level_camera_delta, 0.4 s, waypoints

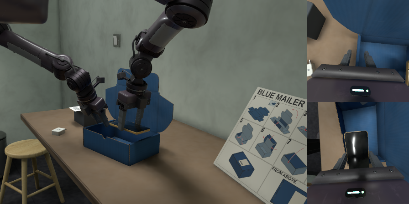R -69 304 943, -15 98 14, 68 0 73, 68. L -189 348 1094, 33 86 40, 77 0 -63, 40. Base. Camera 427, 1 23 97, 100 -4 0

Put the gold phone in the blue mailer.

R474507530501493500493 L499500501 B500500500
